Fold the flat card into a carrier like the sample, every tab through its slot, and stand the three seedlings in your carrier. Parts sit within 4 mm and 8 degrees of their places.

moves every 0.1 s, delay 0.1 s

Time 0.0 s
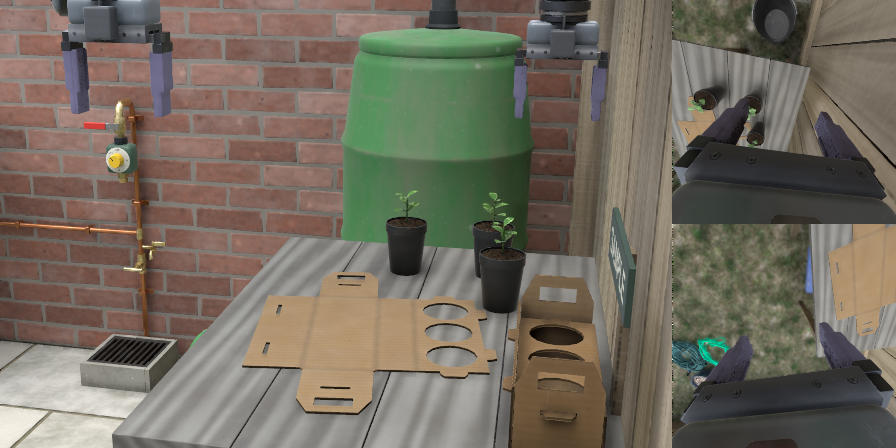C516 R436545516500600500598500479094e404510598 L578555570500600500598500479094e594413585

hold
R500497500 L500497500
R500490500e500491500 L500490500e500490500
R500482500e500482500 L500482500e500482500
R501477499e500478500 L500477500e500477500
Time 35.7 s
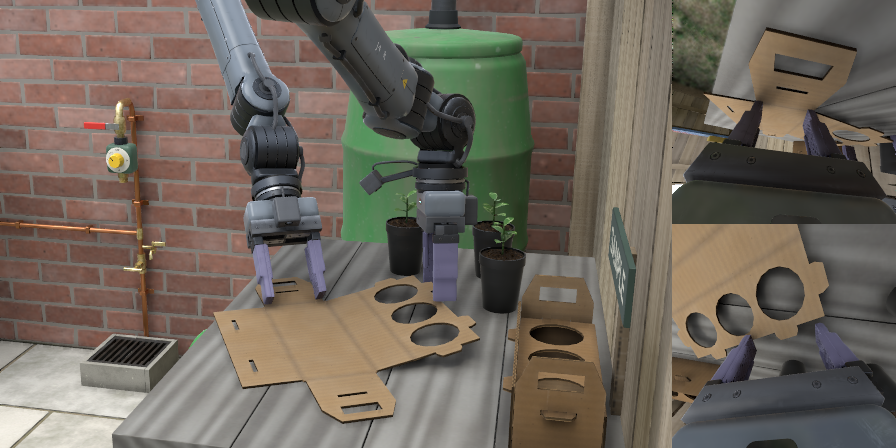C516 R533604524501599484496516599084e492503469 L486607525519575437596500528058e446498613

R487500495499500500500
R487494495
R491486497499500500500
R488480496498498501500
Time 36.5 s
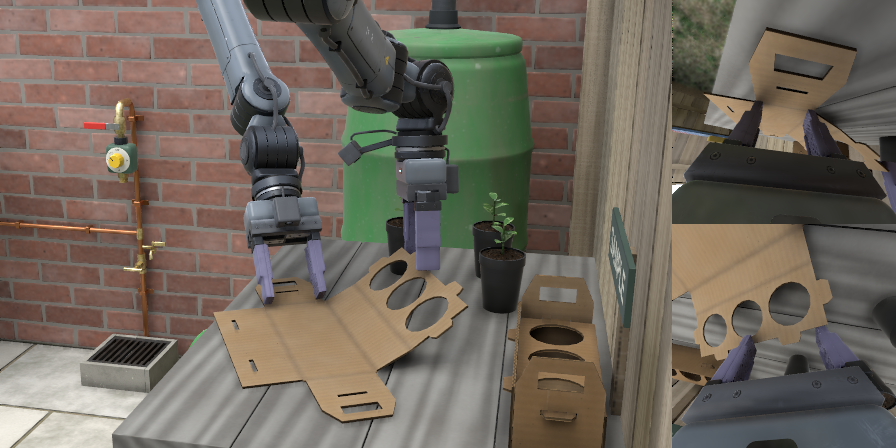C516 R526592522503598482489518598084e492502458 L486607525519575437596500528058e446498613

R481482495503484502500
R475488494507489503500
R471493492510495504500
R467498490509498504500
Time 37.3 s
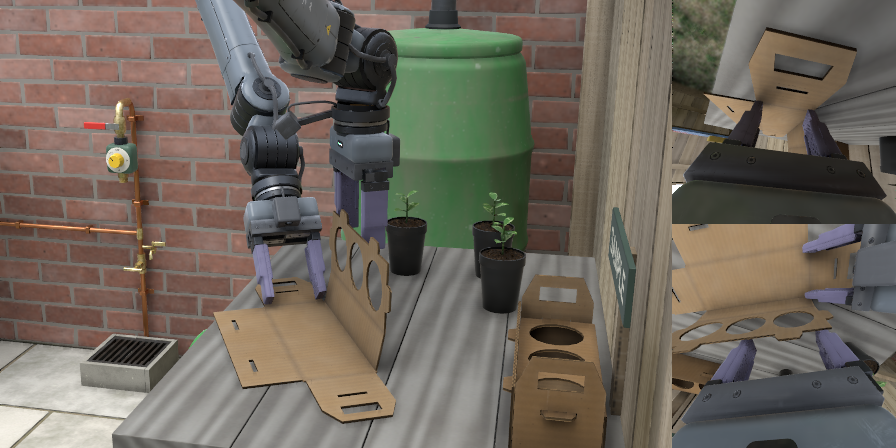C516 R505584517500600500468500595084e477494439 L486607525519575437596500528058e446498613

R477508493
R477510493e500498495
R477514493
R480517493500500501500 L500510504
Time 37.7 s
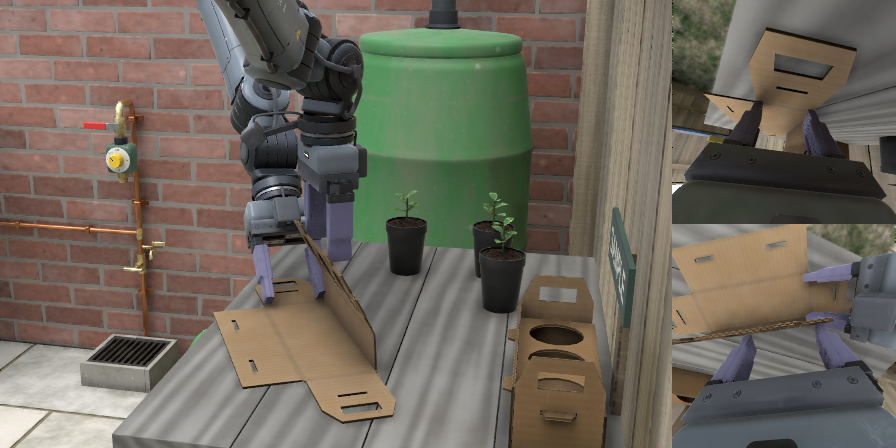C516 R496587515500600501469499595084e476493437 L486607525519575437596500528058e446498613

R483520495503501501500
R488520496507498503500
R493519497511496505500
R496516498514495506500
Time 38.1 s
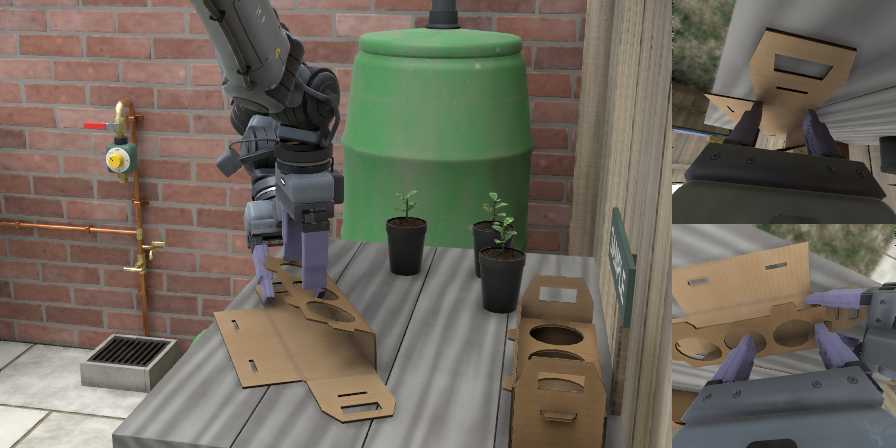C516 R490594513499600507470493595084e470491437 L486607525519575437596500528058e446498613

R496513499516494506500
R498511500516494506500
R500510500515495506500
R503508501514496506500
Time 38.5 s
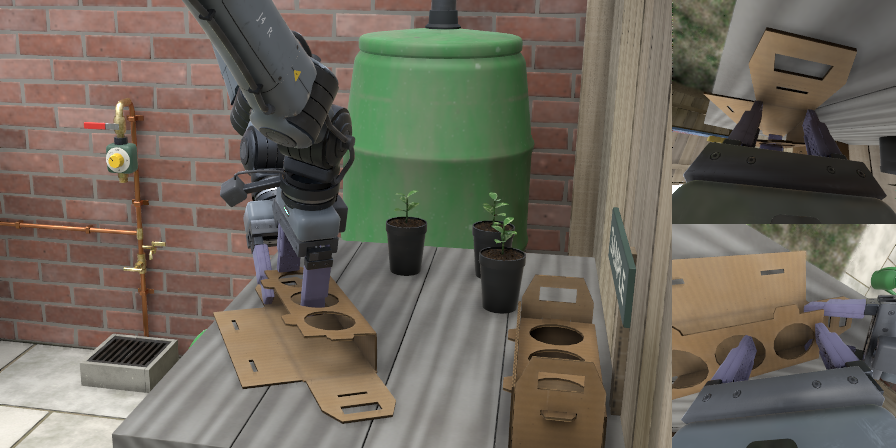C516 R488600513489595529465469588084e467488435 L486607525519575437596500528058e446498613

R505507502512497506500
R504508502509498504500
R503508502506500502500
R502507503503500501500
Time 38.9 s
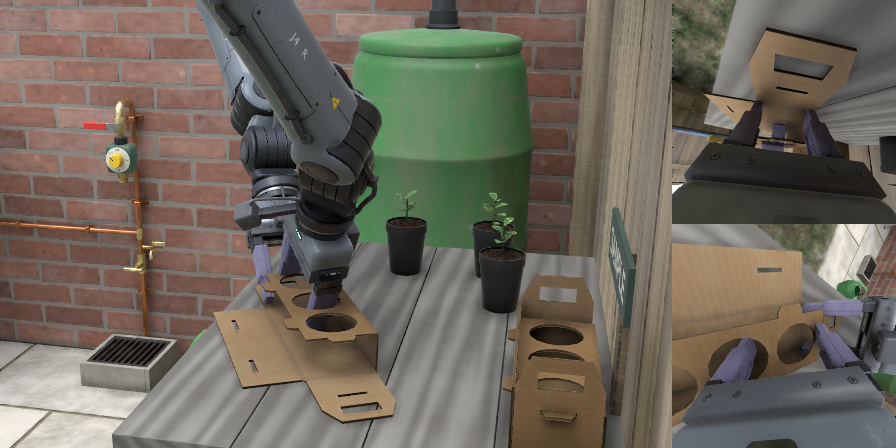C516 R489603514479587545465450579084e472491435 L486607525519575437596500528058e446498613

hold
R501507503
hold
L500509504
R501507503501500500500 L499501505502500501500
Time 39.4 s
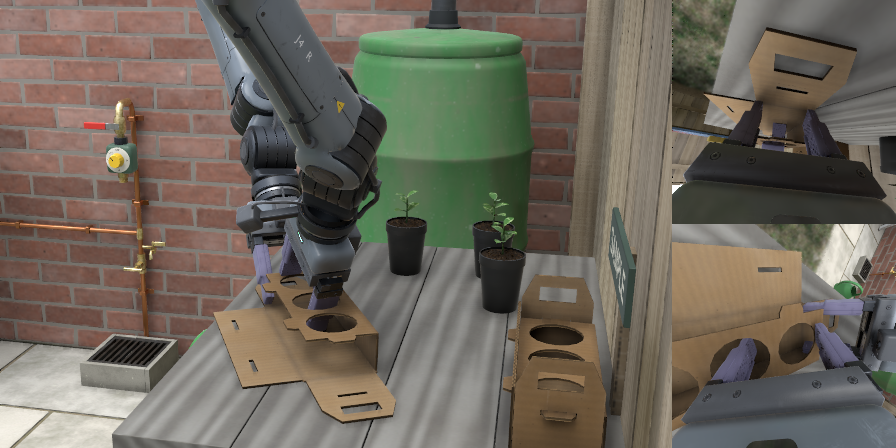C516 R489603514479586546465449579083e472491435 L486607525519575437596500528058e446498613

L497493506503500501500
L494490511507497503500
R502507503501500500500 L491492514511493506508
L489495520513491507500e487493509
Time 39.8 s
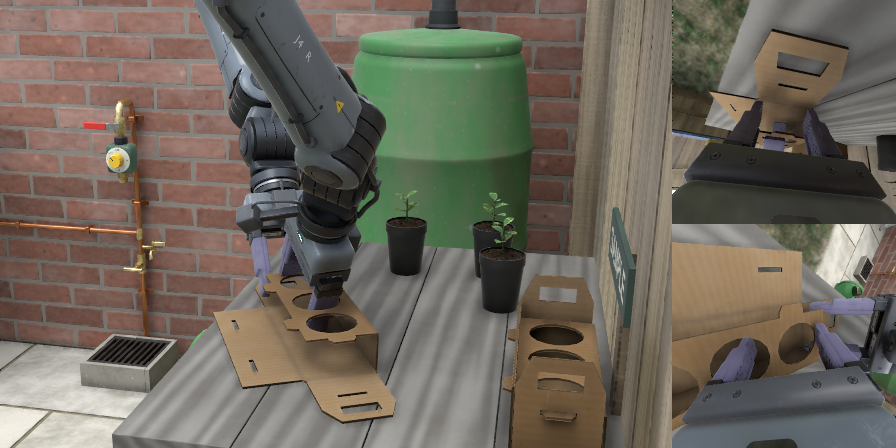C516 R489603514479586546465450579083e472491435 L485604528518579441595501530058e443497616

L488495523514491507500
L487496525514491507500
L486498524513491507500
L487499524513491507500
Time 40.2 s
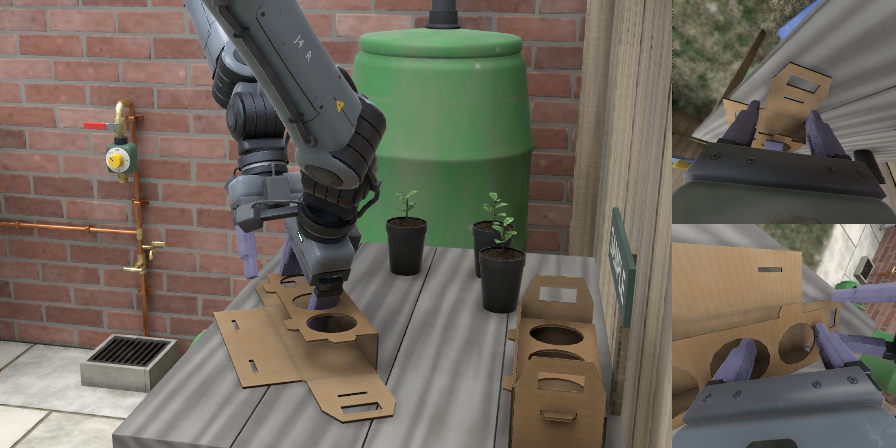C516 R489603514479586546465450579083e472491435 L480602537515591461590503543066e437494619

L487501524514491507500
L488506523514491507500
L490511519514492507500
L495515512514492508500
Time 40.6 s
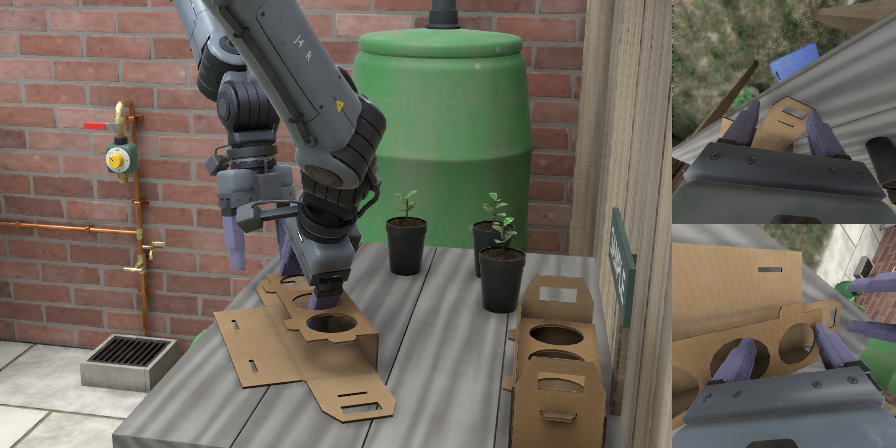C516 R489603514479586546465450579083e472491435 L474603547509598482583503556066e433493619

L497515504513492507500
L500512500508495504500
L501508498
L503504494
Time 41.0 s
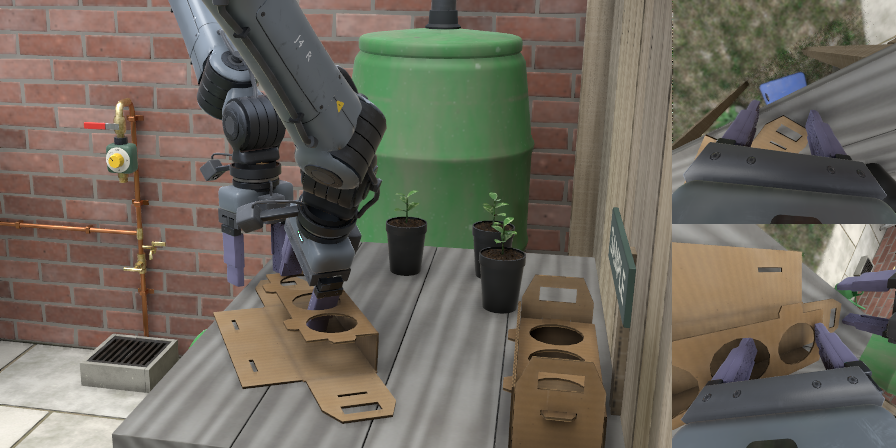C516 R489603514479586546465450579083e472491436 L472609549500600500576500564066e436497610

L503501490
L504500489
L503497492
L504488491
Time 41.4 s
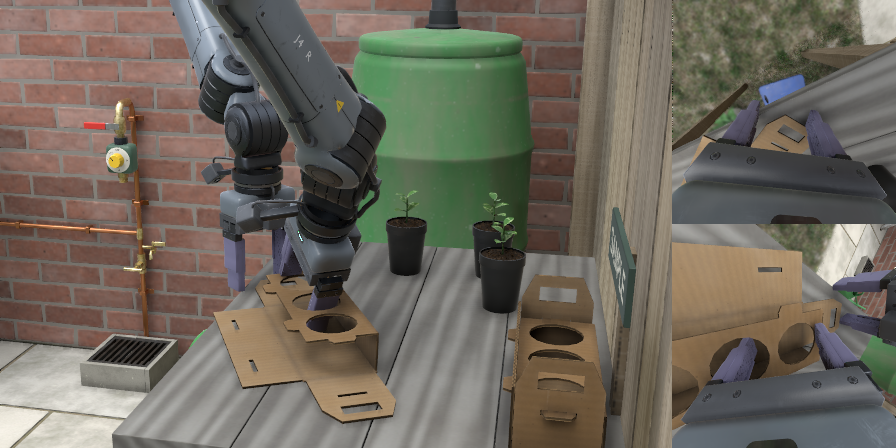C516 R489603514479587545465450579083e472491435 L473609548499600501576500565066e437498608

L504478489
L505473485
L506474485
L502485499497505499500
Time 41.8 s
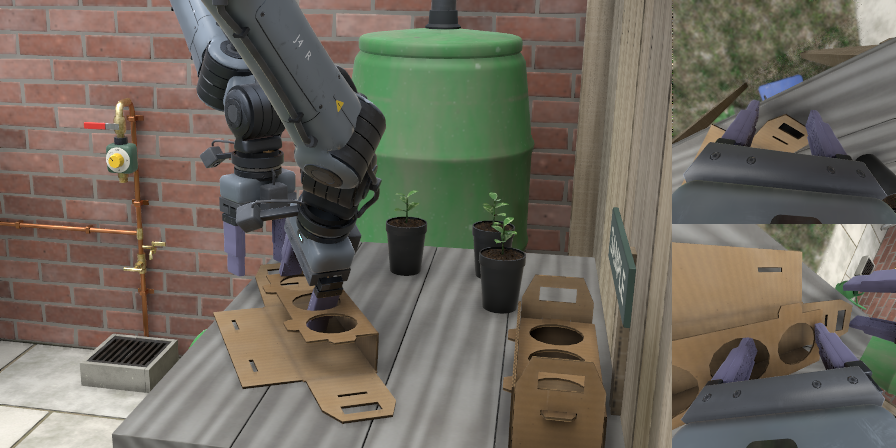C516 R489603514479587545465450579083e472491435 L473602546499600503575499566067e436497610

L497500515497508499500
L495522520499508500500
L497537513499507500500
L500527504
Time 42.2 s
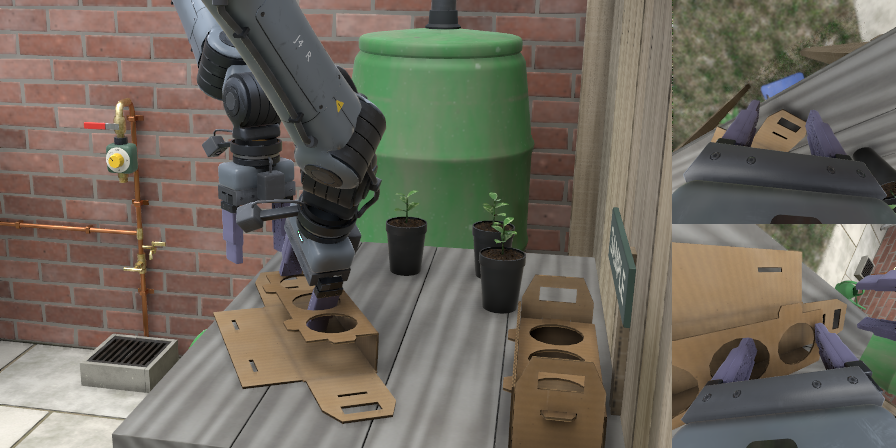C516 R489603514479587545465450579083e472491435 L472602550500600501580500560066e435496614

L499509503
L499500502500501500500
hold
L501500500
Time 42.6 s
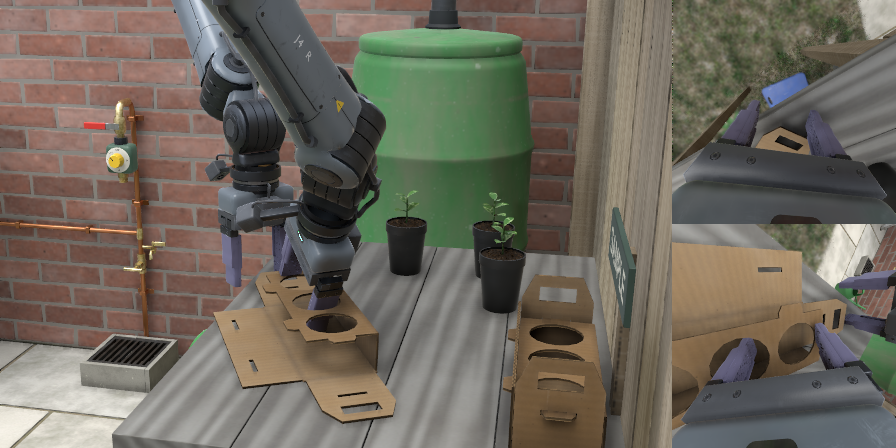C516 R489603514479587545465450579083e472491435 L472609551500600500583500556066e437497612

L503501493
L505498486
L504488487
L503477489
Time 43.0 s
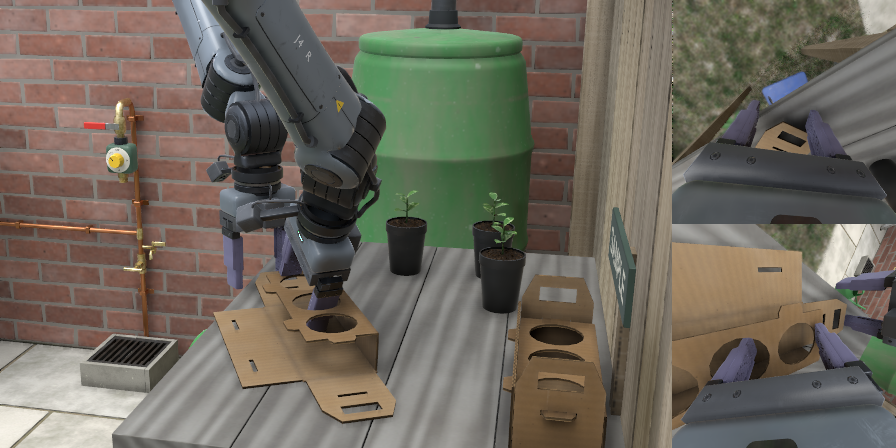C516 R489603514479587545465450579083e472491435 L473609548500600501583500556066e438498610

L504471486497501499500e498497511
L505470483495501498500e498496511
L506473480492501498500
L506477480491501498500
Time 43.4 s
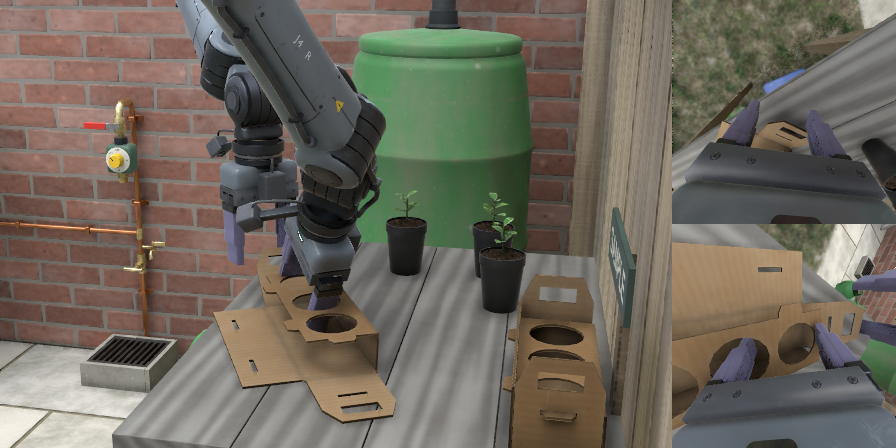C516 R489603514479587545465450579083e472491435 L474598544501600498582500557066e437496614

L506481479491501497500
L507484479491500497500
L507488478
L506492480
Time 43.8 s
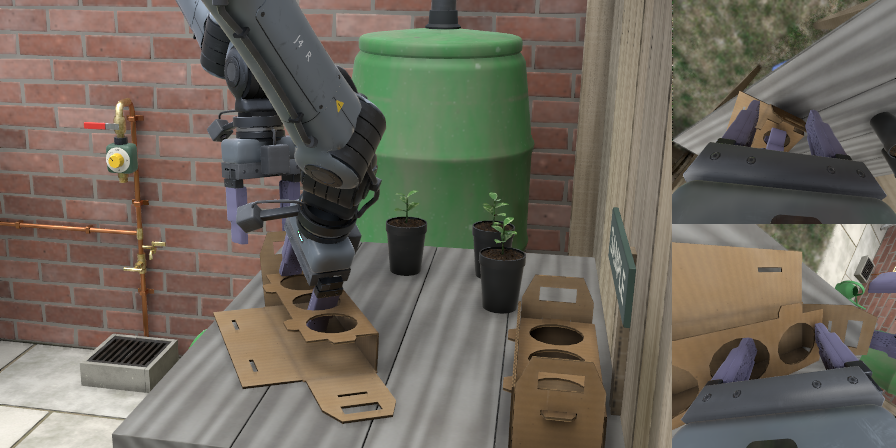C516 R489603514479587545465450579083e472491435 L477589535505599485583505556066e434495614

L504496487
L501499497
hold
hold
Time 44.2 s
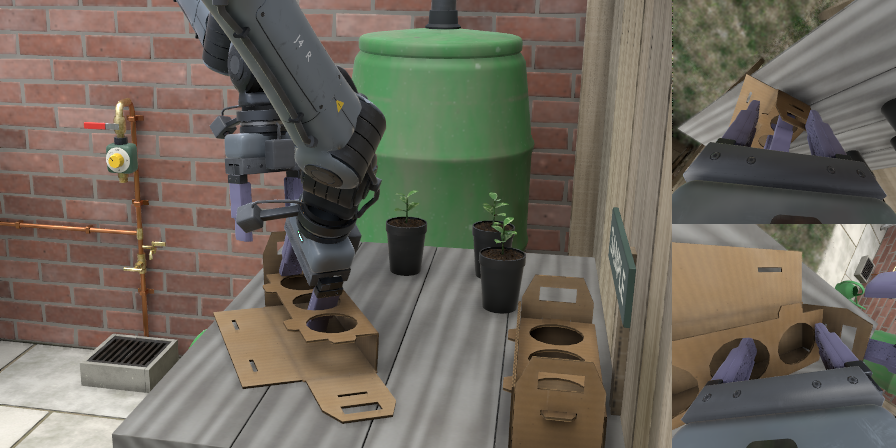C516 R489603514479587545465450579083e472491436 L478587529505599484582505556066e436497611

hold
hold
L500500502
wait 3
L501499497
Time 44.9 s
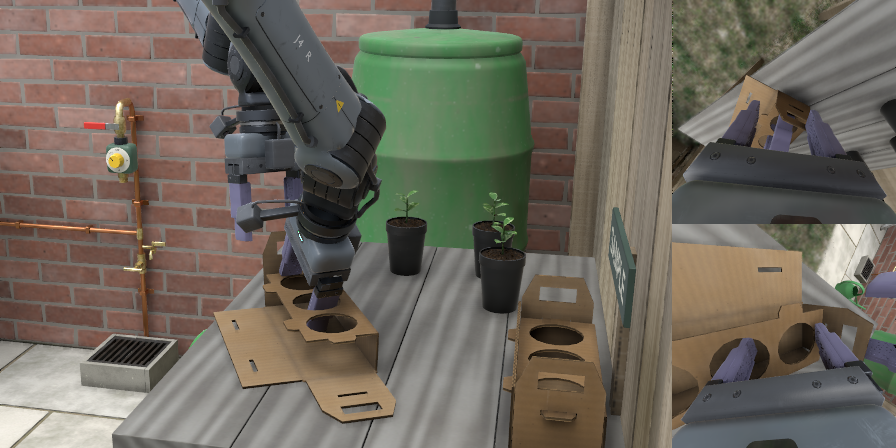C516 R489603514479587545465450579083e472491435 L478587529505599484583505556066e435497611

L503499493
L503499490
L503499491
L502500495
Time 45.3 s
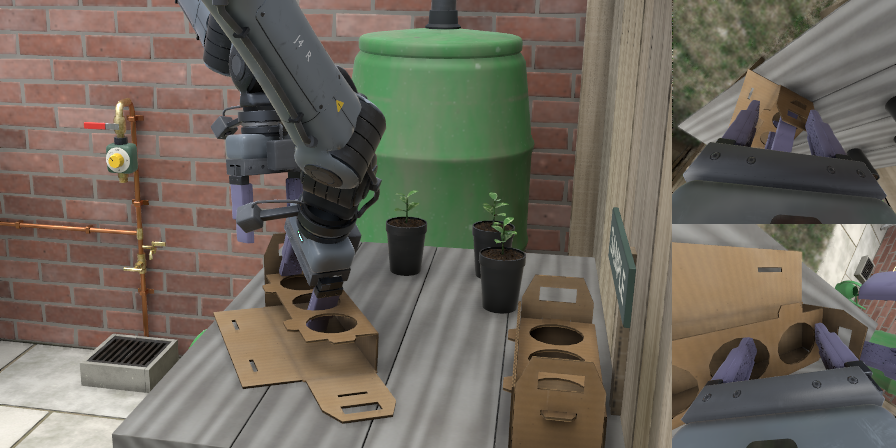C516 R489603514479587545465450579083e472491435 L479587526505599484582505556066e437498609

hold
L501500499499501500500
hold
hold
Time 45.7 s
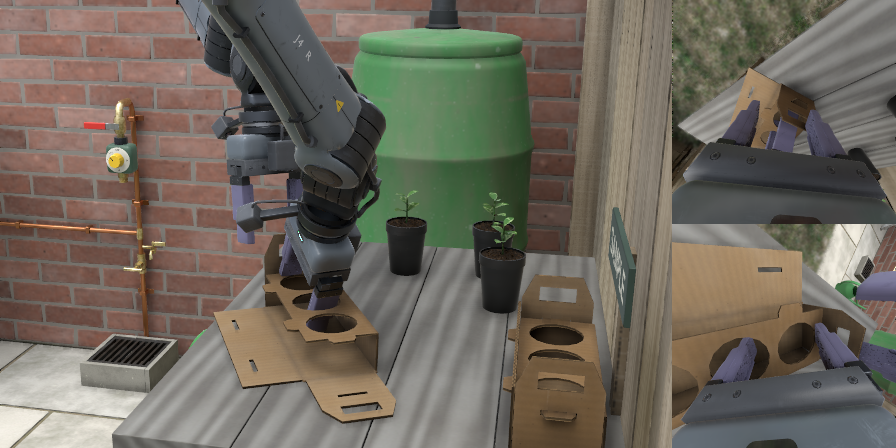C516 R489603514479587545465450579083e472491435 L479587525504599484582505556066e437498608

L493500500501493500506
R501507502501500499500 L484502501502486500500
L476506504502483500500
L473510506503483500500
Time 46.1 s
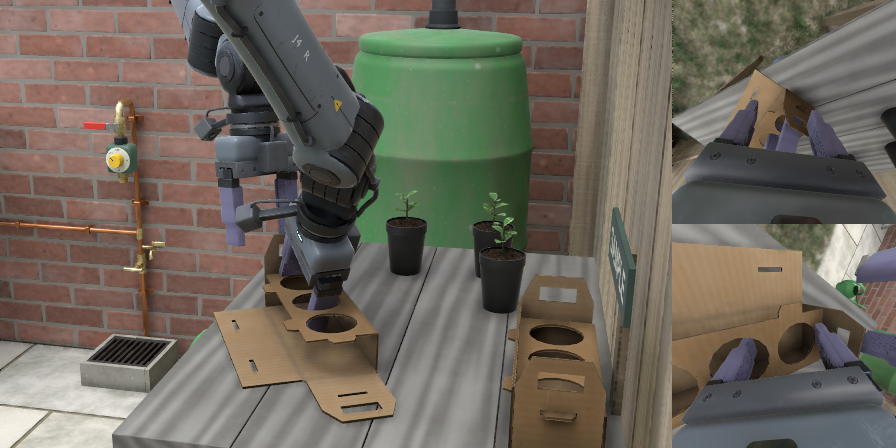C516 R489603514480587545465451579083e472491435 L475587525506599486574504567072e436498608

L473514505503483501500
L475516503503483500500
L476519503503483500500
L478522503503484501500
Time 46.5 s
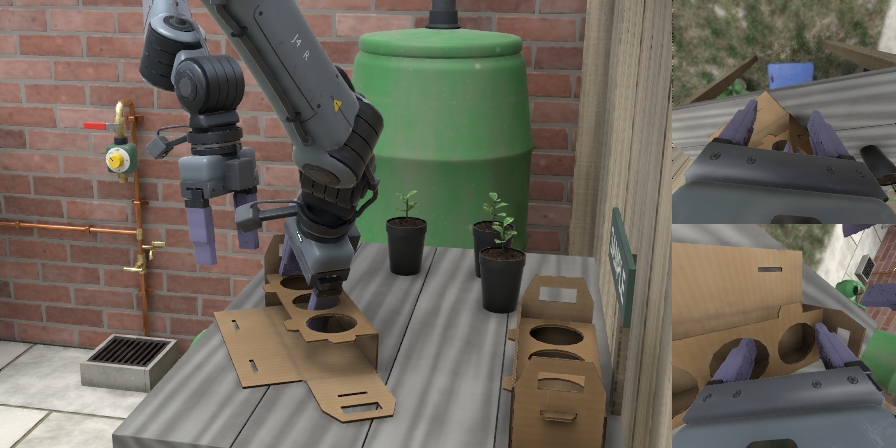C516 R489603514480587545465450579083e472491435 L463594527509599493554501584072e432497605

L484525501503484501500
L490527500503483500500
L495524499503483500500
L499520500503484501500
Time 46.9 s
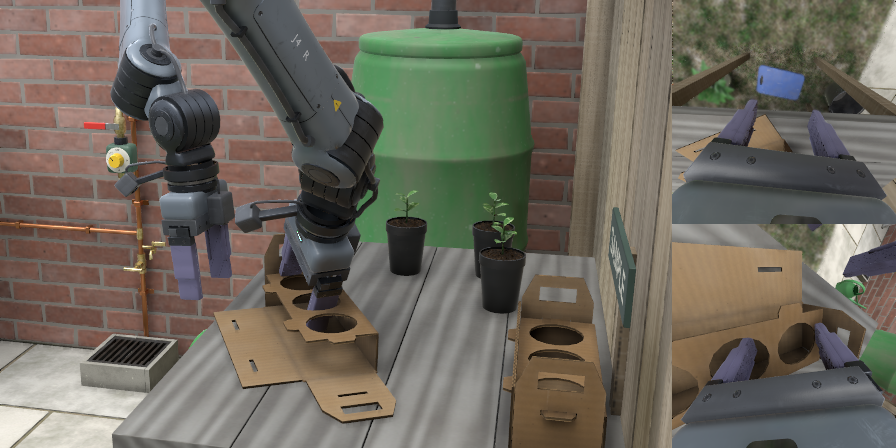C516 R489603514480587545465450579083e472491435 L457605527509600500530498595072e428497595

L502516501501490501500
R500507502 L503512502500497500500
R499507501 L506506503
R498507501 L509501504
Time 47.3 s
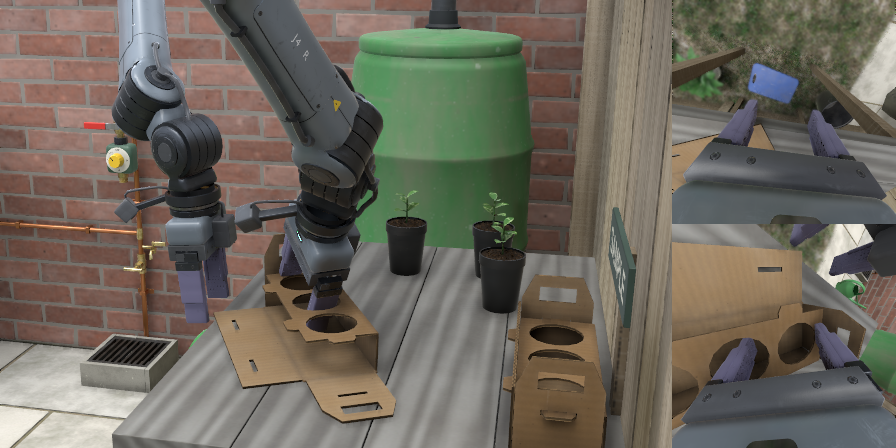C516 R489603514480587545465450579083e472491435 L458611527508600502519496598072e428498587

L507496503501500498500
R497507501 L506490503502500496500e503501506
L508485503502499494500
L509483502501497493500
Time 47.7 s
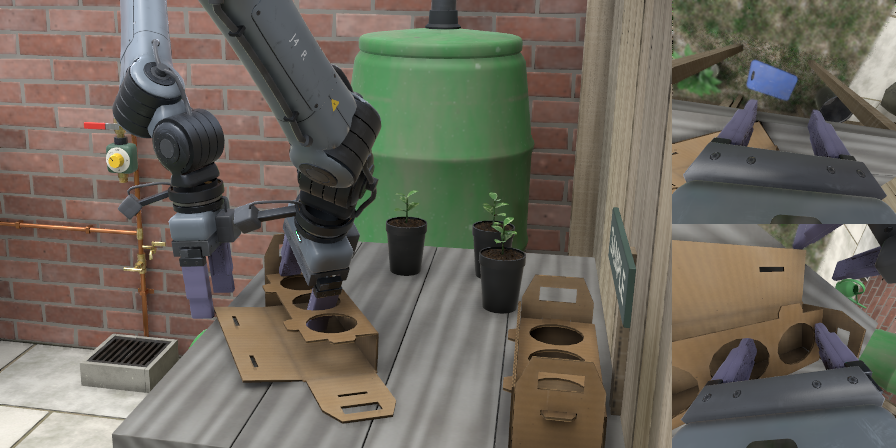C516 R489603514481587546465450579083e472491435 L460609527511599504520494598073e429498588

L511482499501494491500
L514482495501493489500
L518482489501492487500
L520484486501492486500
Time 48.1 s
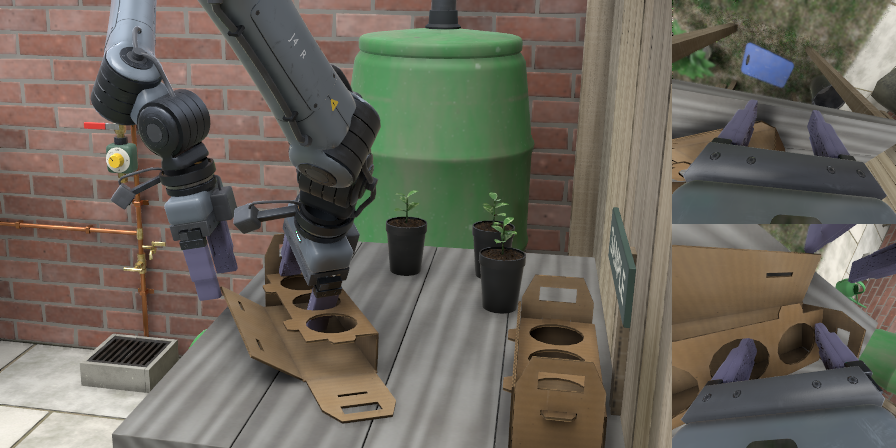C516 R489603514481587546464451579083e472490435 L462601526523597507512490599072e428498588

R498507501 L522487486501493485500
L522488487502495485500
R499507501 L522490491502497486500
L520492495502498489500
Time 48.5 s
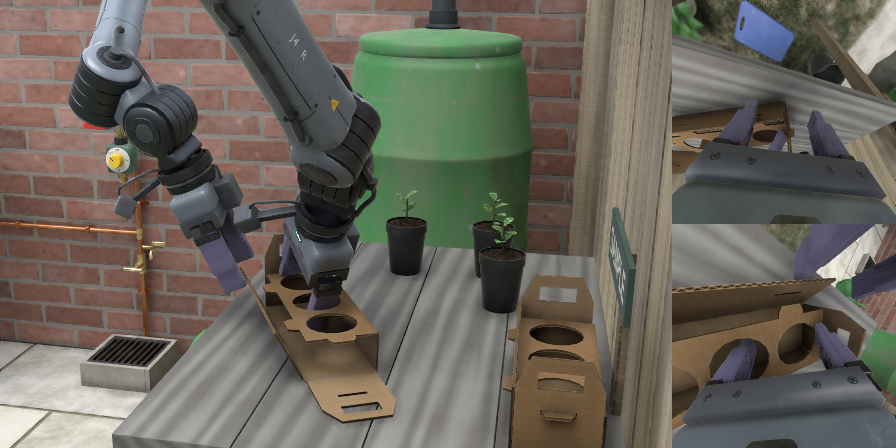C516 R489603514481587546464451579083e472491435 L470596521541590512502486599072e430498578

L514495498501499494500
hold
hold
hold
L506498502
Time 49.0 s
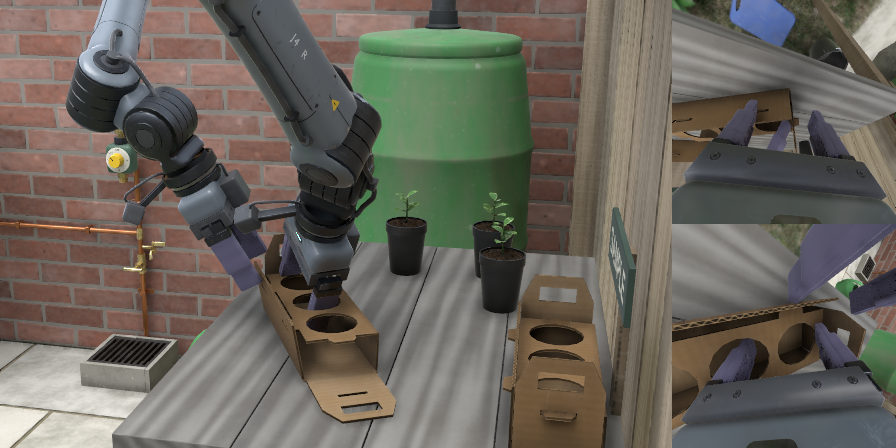C516 R489603514480587545464450579083e472491435 L474595520547587514500484599072e431498574

L510498503500500499500
L512498503e507503505
L511499503
L507499503
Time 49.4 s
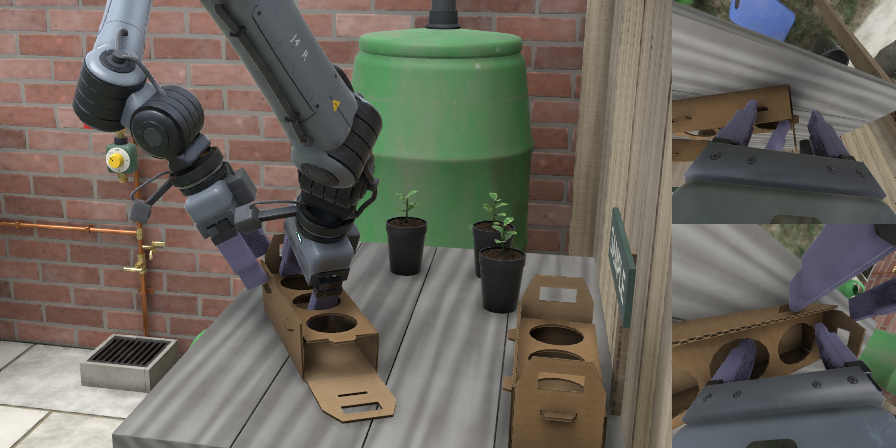C516 R489603514480587546465450579083e472491435 L476595521547587513501484599072e433499576

L507499503
L507499502500499498500
hold
R499507501 L506499502
R500504501 L501498501
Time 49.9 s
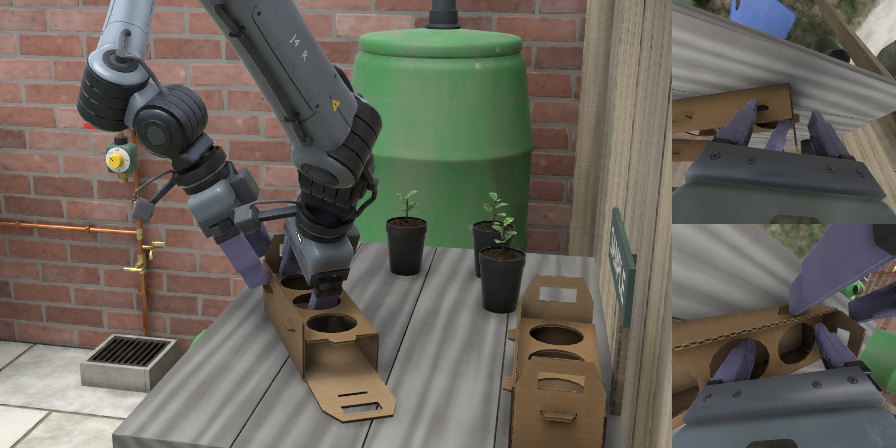C516 R489603514480587546465450579083e472491435 L477594521547587513502484599072e433499577

R501499499500500500500 L497496500500498499522
R504485491 L496493499499497501500
R508470482500499500500 L498490498498497503500
R509465475498493497500 L501489499497497504500
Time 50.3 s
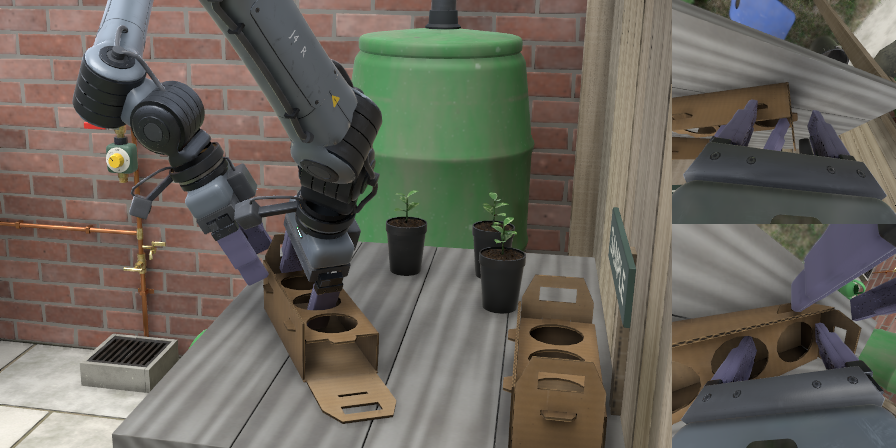C516 R490600513481587545465451580084e471489433 L476593521546588513500485599072e432499576

R509468471496487494482 L503489501497497504500
R507480463495484493500 L508490502498497504500
R506493455495484493500 L513493501498497505500
R506499452495484493500 L516497501497497505500
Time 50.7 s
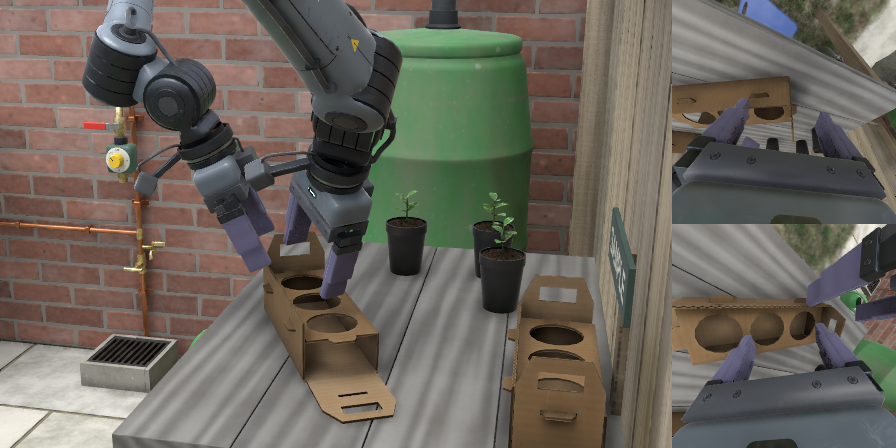C516 R493587499480591537449458575084e473481419 L477588521540591512496489599094e431499580

R506500452495484494500 L516500501497497505500
R505501453495484493500 L516502502498497505500e510503503
R505501453494484493500 L516504501498497504500e510503502
R505503453494484493500 L511510501497497504500
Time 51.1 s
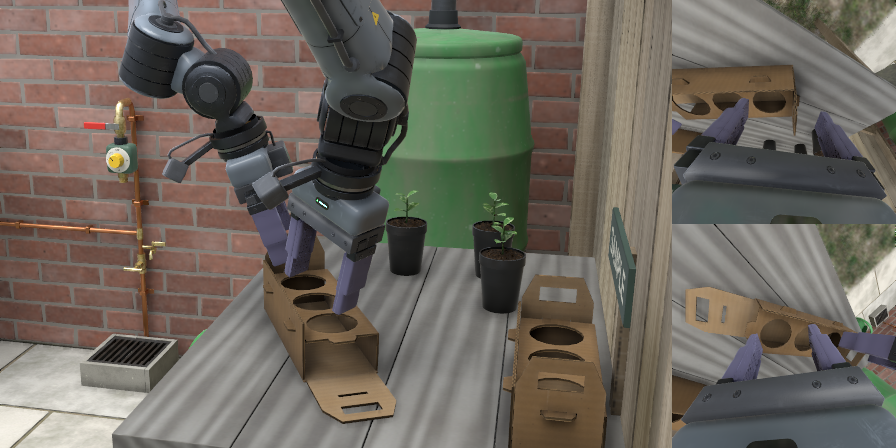C516 R496587478483595526428470563066e479472408 L484587521533594510492492599094e434500581

R507507454494484493500 L505514501497497505500
R509514456495484493500 L502515501498497505500
R510521460495484493500 L501514500498497504500
R510529467494484493500 L500512500498498503500
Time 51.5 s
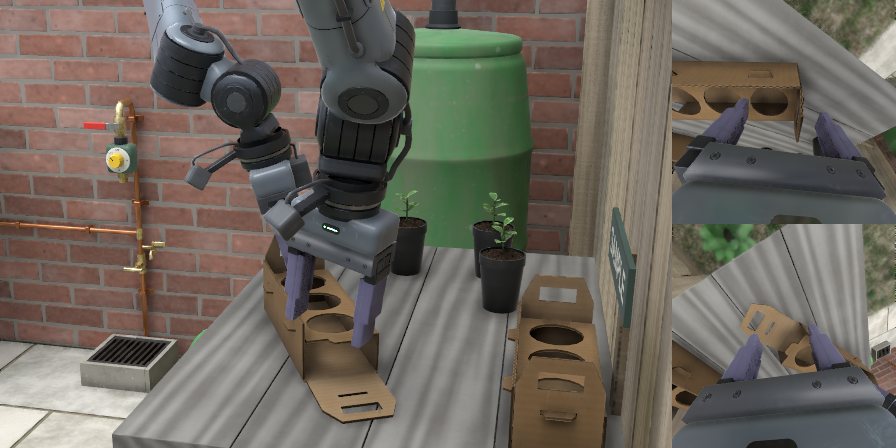C516 R499590458488598514412483544066e485465401 L488592522526596508488495599094e436500581

R509535475494484493500 L498511501
R505534486495484493500 L499510502
R502528495495485493500 L499508501
R500519500496491496500 L499508502
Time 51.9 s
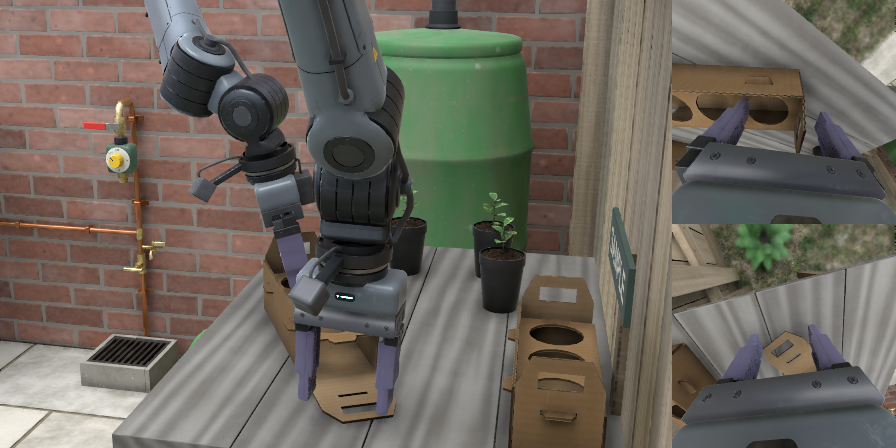C516 R502604447496600504403496522066e487470404 L488597522523597506486497599093e435500580

R499510503 L499508502
R498504507
R496502512 L500507501
R496500513
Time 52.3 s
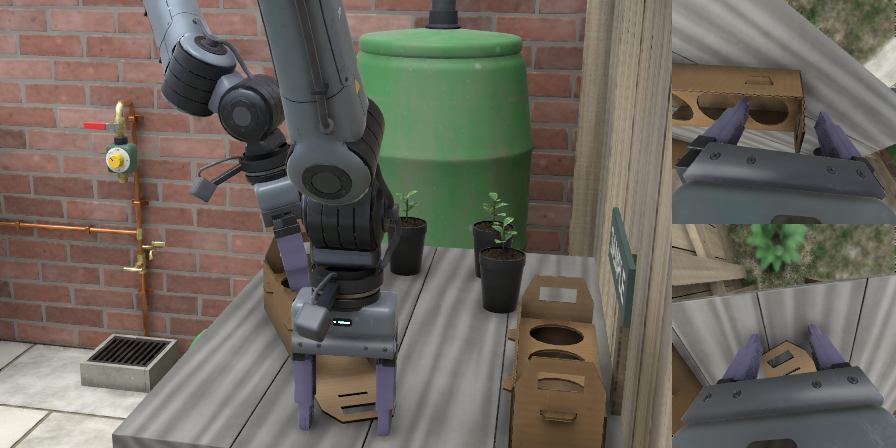C516 R502609447500600499401500514065e486475408 L488597522523597504486499599093e434500581

R497497510
R497488511
R496479513
R495474516
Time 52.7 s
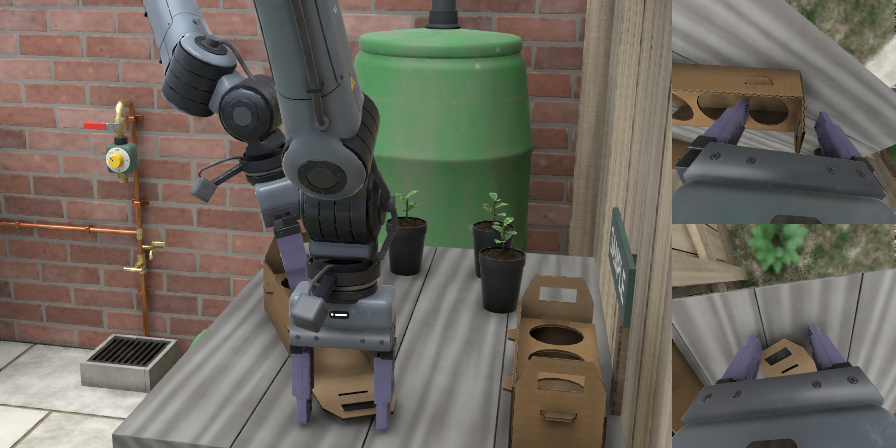C516 R502607448500600498401501516066e486474408 L488597521523597504486499599093e434500581

R495475516
R499485502503496501500 L499507503
R503500486503493501500
R505522480502492500500
